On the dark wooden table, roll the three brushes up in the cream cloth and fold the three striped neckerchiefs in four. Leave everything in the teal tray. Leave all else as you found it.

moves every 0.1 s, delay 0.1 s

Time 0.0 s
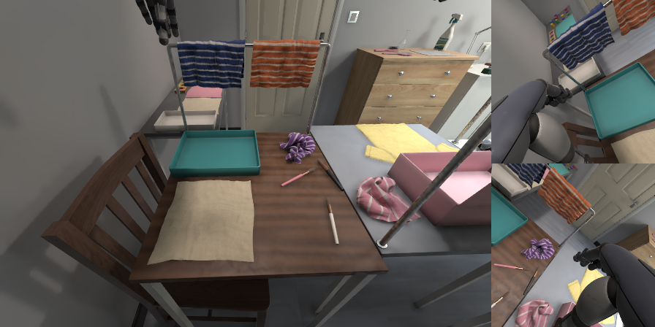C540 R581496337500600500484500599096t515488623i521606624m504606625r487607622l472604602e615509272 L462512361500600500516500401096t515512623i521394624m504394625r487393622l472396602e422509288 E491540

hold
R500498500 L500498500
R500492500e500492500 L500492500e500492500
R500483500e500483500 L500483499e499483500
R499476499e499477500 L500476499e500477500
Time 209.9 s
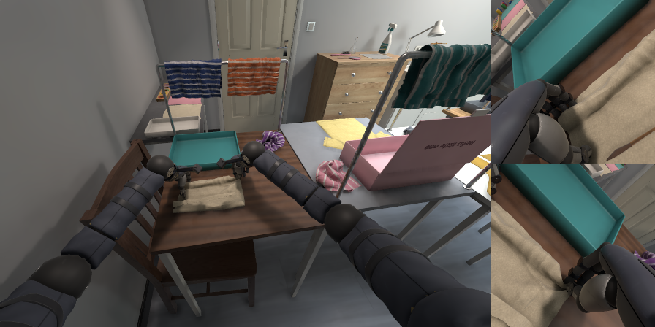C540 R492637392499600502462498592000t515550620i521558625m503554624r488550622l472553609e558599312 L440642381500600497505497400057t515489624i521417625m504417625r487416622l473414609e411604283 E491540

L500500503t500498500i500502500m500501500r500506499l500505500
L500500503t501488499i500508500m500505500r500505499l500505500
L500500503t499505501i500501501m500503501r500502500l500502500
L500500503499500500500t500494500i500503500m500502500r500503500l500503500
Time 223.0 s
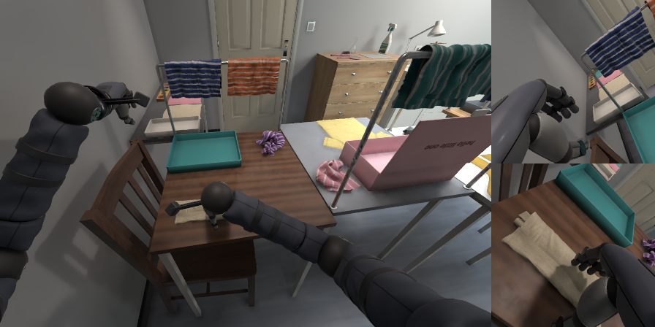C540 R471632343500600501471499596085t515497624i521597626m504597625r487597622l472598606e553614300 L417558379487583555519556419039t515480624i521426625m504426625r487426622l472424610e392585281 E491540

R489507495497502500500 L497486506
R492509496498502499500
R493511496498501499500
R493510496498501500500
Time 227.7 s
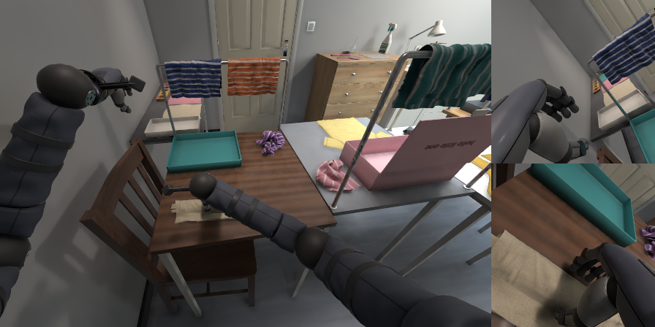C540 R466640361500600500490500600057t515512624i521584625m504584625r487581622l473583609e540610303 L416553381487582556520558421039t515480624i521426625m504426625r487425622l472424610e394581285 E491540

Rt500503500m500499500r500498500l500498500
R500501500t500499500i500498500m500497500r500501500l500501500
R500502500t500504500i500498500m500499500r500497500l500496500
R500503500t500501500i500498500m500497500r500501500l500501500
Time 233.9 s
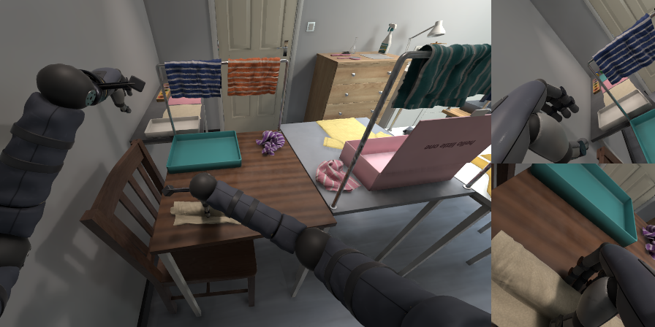C540 R466641361500600500490500600046t516498624i521559626m504557625r487553622l472554609e540610303 L416553381487582556520558421039t515480624i521426625m504426625r487425622l472424610e393581285 E491540

hold
hold
hold
hold
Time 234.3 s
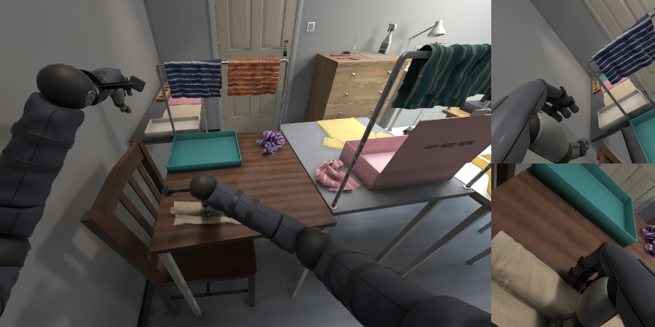C540 R466641361500600500490500600045t516498624i521559626m504557625r487553622l472554609e540610303 L416553381487582556520558421039t515480624i521426625m504426625r487425622l472424610e393581285 E491540

hold
hold
hold
Rt500512499i500491498m500493499l500495500
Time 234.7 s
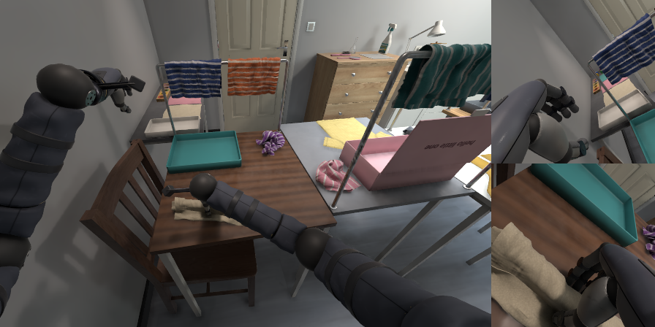C540 R466641361500600500490500600033t515508625i521556625m504555625r488552622l472554609e540610303 L416553381487582556520558421039t515480624i521426625m504426625r487425622l472424610e394581285 E491540

Rt500511499i500490499m500491500
Rt500511499i499489499m500491500
Rt500512499i499489498m501492499
Rt500515499
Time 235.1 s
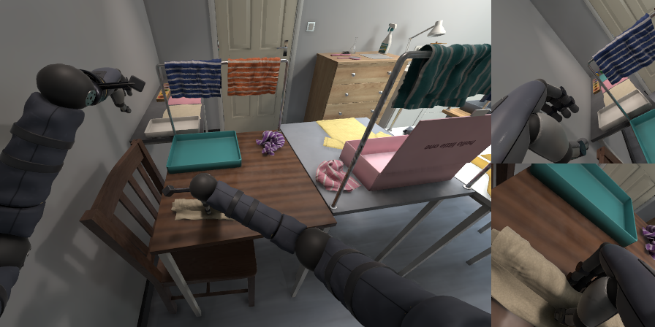C540 R466641361500600500490500600025t515511625i521551626m503551627r488551621l472549610e540610303 L416553381487582556520558421039t515480624i521426625m504426625r487425622l472424610e393581285 E491540

hold
hold
Rt501516498
hold
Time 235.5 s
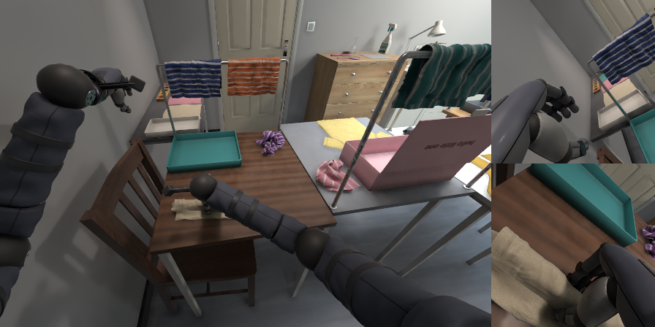C540 R466641361500600500490500600025t515511625i522550625m504550627r488551621l472549609e540610303 L416553381487582556520558421039t515480624i521426625m504426625r487425622l472424610e393581285 E491540

hold
hold
hold
hold
hold
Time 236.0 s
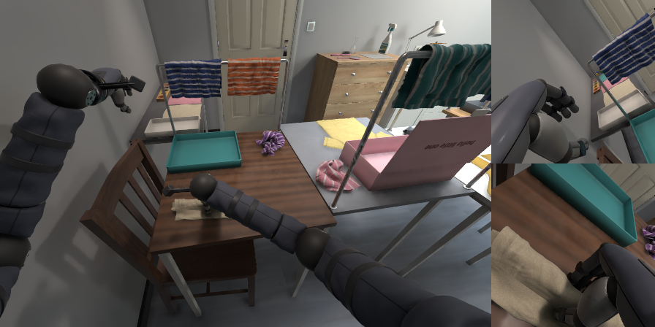C540 R466641361500600500490500600024t515512624i522551626m504550627r488551621l472549609e540610303 L416553381487582556520558421039t515480624i521426625m504426625r487425622l472424610e393581285 E491540

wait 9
R500499500t500517498i498490496
R500497500t500518498m500493496r500499500
R500496500
R500494500
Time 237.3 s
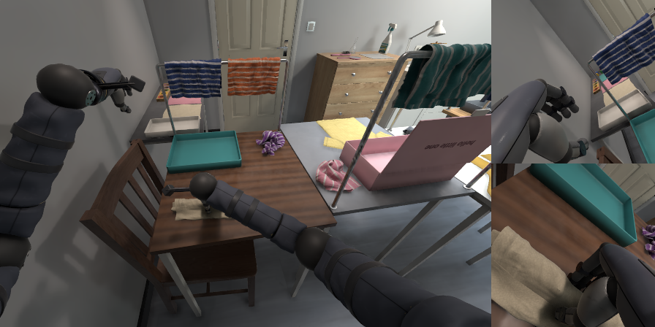C540 R466641361500600500490500600024t515512624i521551626m504550627r488551621l472549609e540610303 L416553381487582556520558421039t515480624i521426625m504426625r487425622l472424610e394581284 E491540

R500492500
R500493499t501515498r500499500
R500493500
R500491500
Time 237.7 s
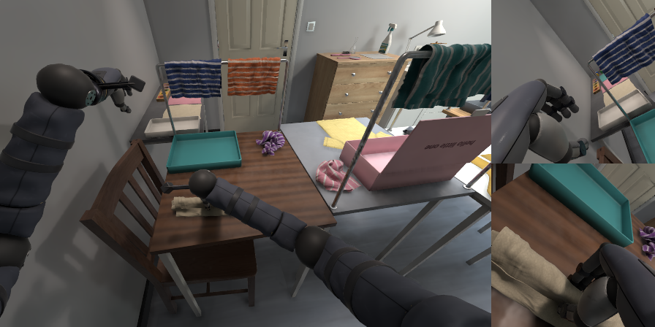C540 R466638361500600500490500600013t515519624i520547624m504546625r488550621l472549609e540609303 L416553381487582556520558421039t515480624i521426625m504426625r487425622l472424610e394581285 E491540

R500491500
R500491500t501512499r500499500
R500491500
R500492500t501513498
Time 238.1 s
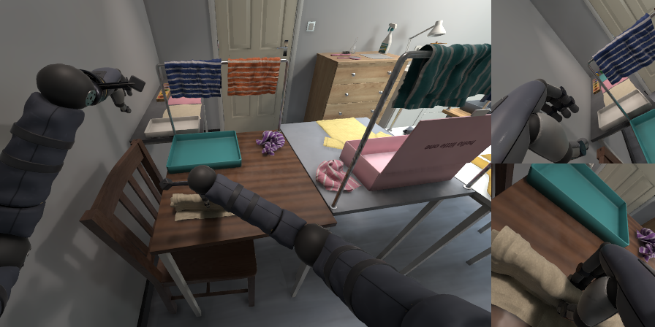C540 R466634361500600500490500600013t515519624i520547624m504546625r488549621l472549609e540608304 L416553381487582556520558421039t515480624i521426625m504426625r487425622l472424610e393581285 E491540

R500495500t501514498
Rr500499500
hold
hold
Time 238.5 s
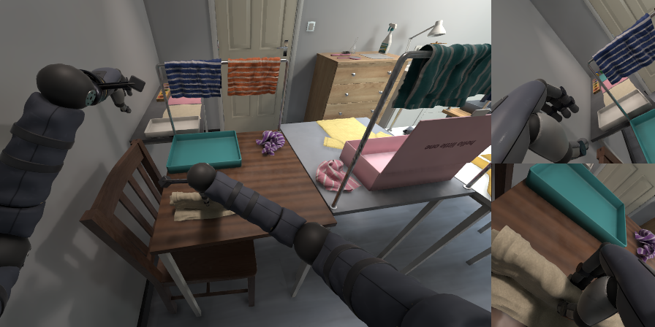C540 R466633361500600500490500600013t516520625i520548625m504546625r488548621l472549609e540607305 L416553381487582556520558421039t515480624i521426625m504426625r487425622l472424610e394581285 E491540

hold
Rr500499499
hold
R500499500
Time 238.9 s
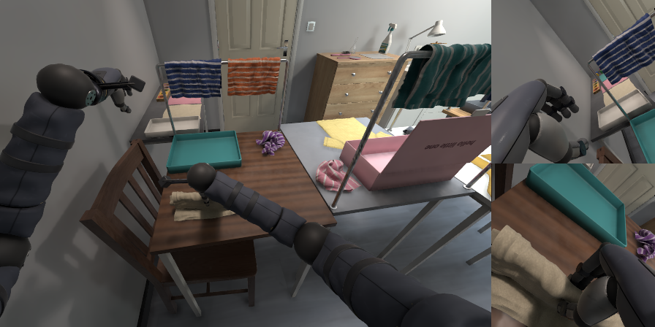C540 R466633361500600500490500600013t516520625i520548625m504546625r488548621l472549609e540607305 L416553381487582556520558421039t515480624i521426625m504426625r487425622l472424610e394581285 E491540

R500492501
R500482503500499500500
R501477504
R501477504500499500500
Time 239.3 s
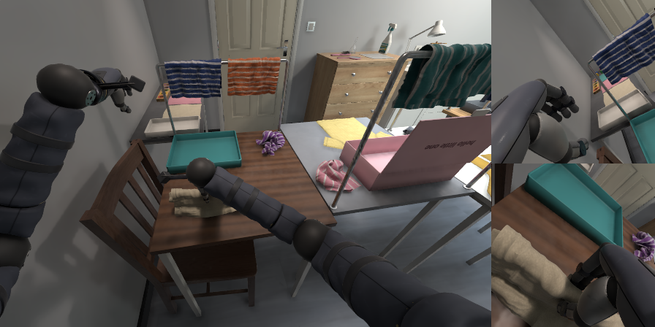C540 R466628362500600500489500599013t516520625i520548625m504546625r488547621l472549609e539606306 L416553381487582556520558421039t515480624i521426625m504426625r487425622l472424610e394581284 E491540

R502478507500499500500
R502481511500498500500e500486509
R503482514e501485509
R503482514500499500500
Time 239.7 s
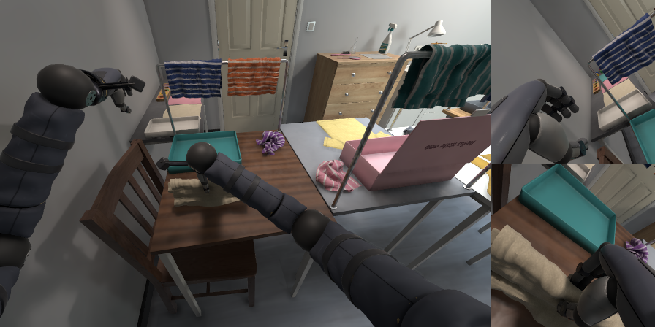C540 R467619366500600500487500599013t516520625i520548625m504546625r488547621l472549609e539601309 L416553381487582556520558421039t515480624i521426625m504426625r487425622l472424610e394581285 E491540

R503482513500499500500
R502482513500498500500
R503486519500498500500
R505490526
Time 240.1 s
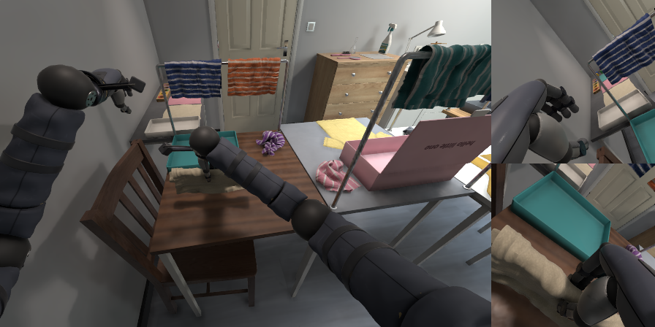C540 R468612372500600500485500599013t516520625i520548625m504546625r488547621l472549609e538596312 L416553381487582556520558421039t515480624i521426625m504426625r487425622l472424610e394582284 E491540

R506492529500499501500
R505492530500498501500e500480509
R505492529500498500500e501474511
R506491529501499500500e498476509
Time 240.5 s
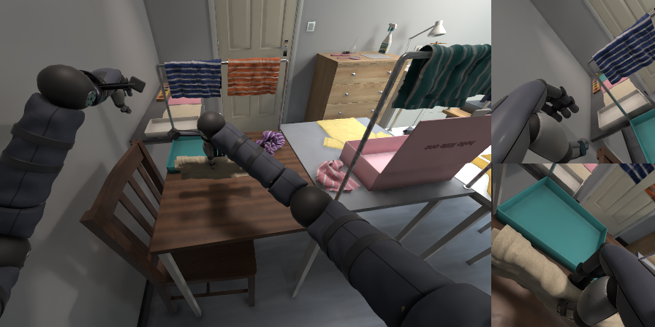C540 R470608385499600500483500598013t516520625i520548625m504546625r488547621l472549609e537588315 L416553381487582556520558421039t515480624i521426625m504426625r487425622l472424610e393581284 E491540

R504494520501499500500e497486504
Re499495501
hold
hold
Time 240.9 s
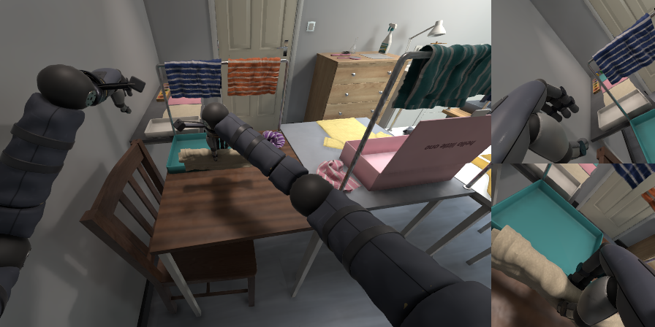C540 R471607391500600500482500598013t516520625i520548625m504546625r488547621l472549609e536581318 L416553381487582556520558421039t515480624i521426625m504426625r487425622l472424610e394582284 E491540

hold
hold
hold
hold
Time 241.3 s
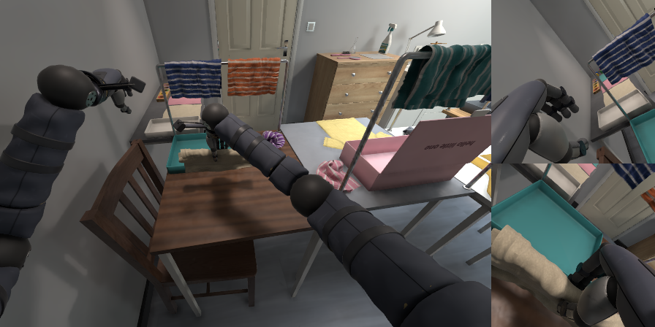C540 R471607391500600500482500598013t516520625i520548625m504546625r488547621l472549609e536581318 L416553381487582556520558421039t515480624i521426625m504426625r487425622l472424610e393582284 E491540

hold
hold
hold
hold
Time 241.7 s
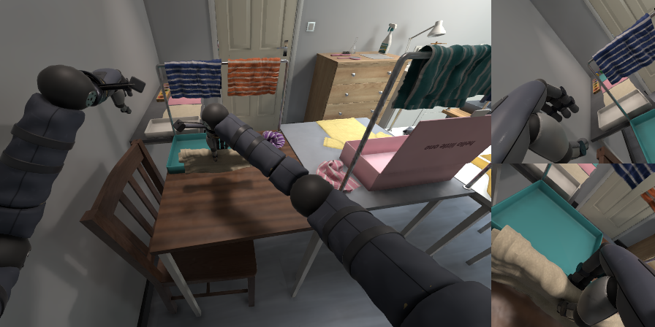C540 R471607391500600500482500598013t516520625i520548625m504546625r488547621l472549609e536581318 L416553381487582556520558421039t515480624i521426625m504426625r487425622l472424610e393582284 E491540

hold
hold
hold
hold
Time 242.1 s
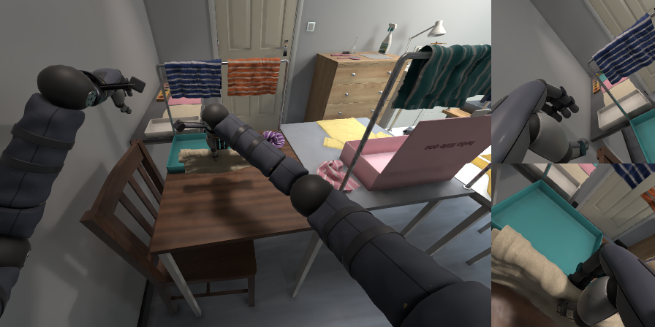C540 R471607391500600500482500598013t516520625i520548625m504546625r488547621l472549609e536581318 L416553381487582556520558421039t515480624i521426625m504426625r487425622l472424610e393582284 E491540

hold
hold
B502500500
B511500502
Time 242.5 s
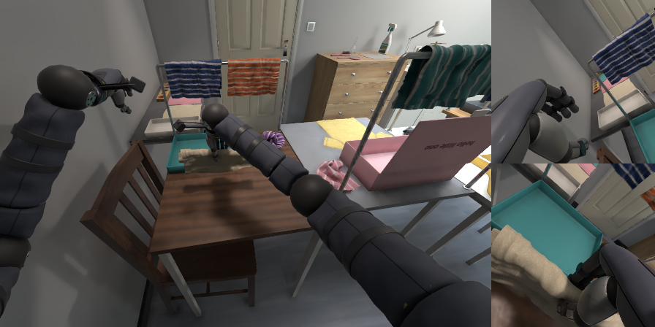C540 R471607391500600500482500598013t516520625i520548625m504546625r488547621l472549609e536581318 L416553381487582556520558421039t515480624i521426625m504426625r487425622l472424610e393582284 E491540

B524500505
B538500507
B549500509
B556501511
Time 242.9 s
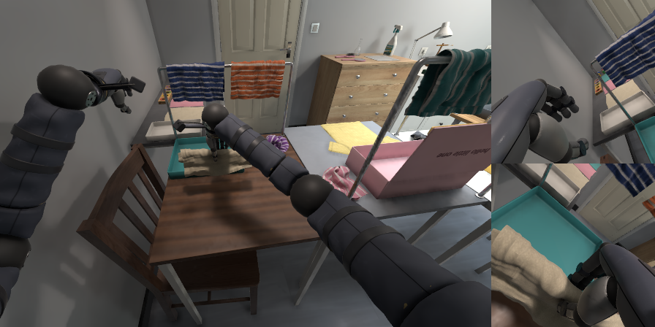C540 R471606392500600501482499598013t516520625i520548625m504546625r488547621l472549609e537581316 L416553381486581556520558421039t515480624i521426625m504426625r487425622l472424610e394582283 E491540

B558501512
B556501510
R500498499 B550500508
B540500507
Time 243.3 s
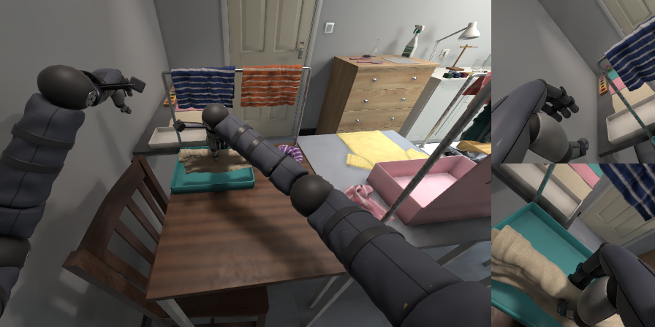C540 R471607391500600500482500598013t516520625i520548625m504546625r488547621l472549609e536581318 L416554381487582556520558421039t515480624i521426625m504426625r487425622l472424610e394581284 E491540

B528500505
B514500504
hold
hold
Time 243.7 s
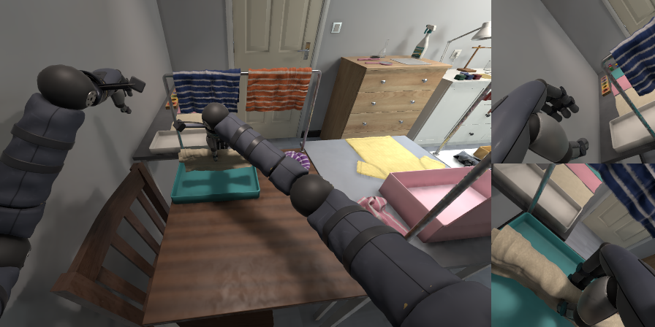C540 R471607391500600500482500598013t516520625i520548625m504546625r488547621l472549609e536581317 L416554381487582556520557420039t515480624i521426625m504426625r487425622l472424610e394581283 E491540

hold
hold
hold
hold
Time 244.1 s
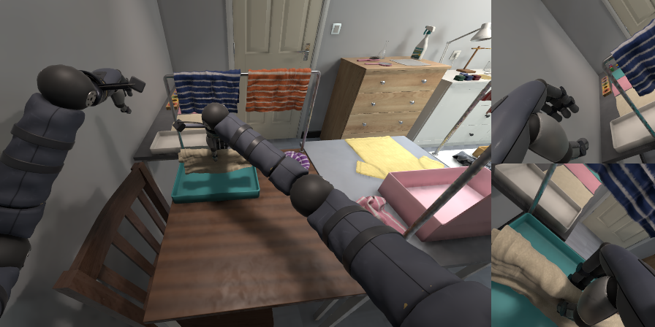C540 R471607391500600500482500598013t516520625i520548625m504546625r488547621l472549609e536581318 L416553381487582556520558421039t515480624i521426625m504426625r487425622l472424610e393581284 E491540

hold
hold
hold
hold
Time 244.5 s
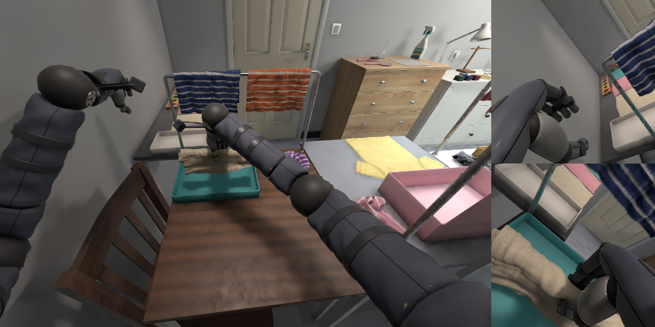C540 R471607391500600500482500598013t516520625i520548625m504546625r488547621l472549609e536581318 L416553381487582556520558421039t515480624i521426625m504426625r487425622l472424610e393582285 E491540

hold
E504506
E513521
E521535
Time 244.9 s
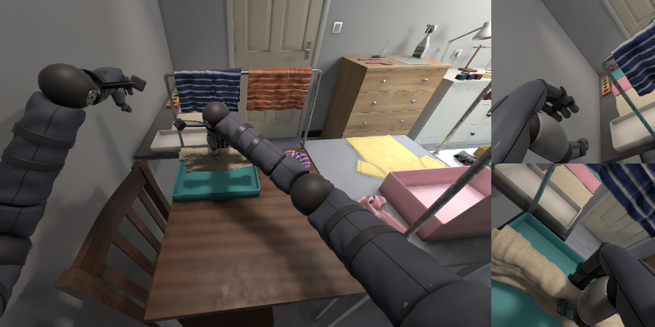C541 R473606392500600500482500598013t516520625i520548625m504546625r488547621l472549609e537581318 L417553382487582556519558421039t515480624i521426625m504426625r487425622l472424610e394581285 E491540

E520535
hold
hold
hold
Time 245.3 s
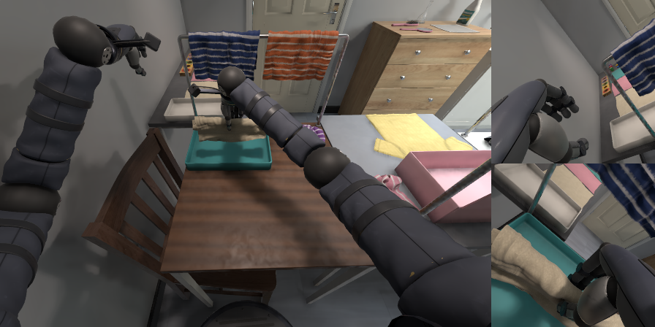C548 R485604395500600500490500599013t516520625i520548625m504546625r488547621l472549609e544578316 L429550389491582557513558419039t515480624i521426625m504426625r487425622l472424610e399578294 E496548

hold
hold
hold
hold
hold
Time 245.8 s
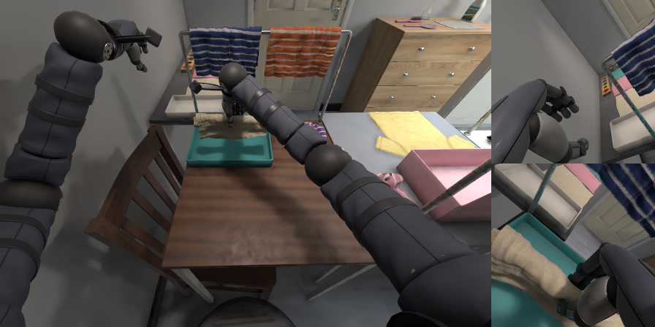C548 R486603395500600500490500600013t516520625i520548625m504546625r488547621l472549609e544578316 L429550389491582557513558419039t515480624i521426625m504426625r487425622l472424610e399578295 E496548

R499507508e496495501
R497515517e491488502
R497518522e487482503
R498516521500500500500e482482502
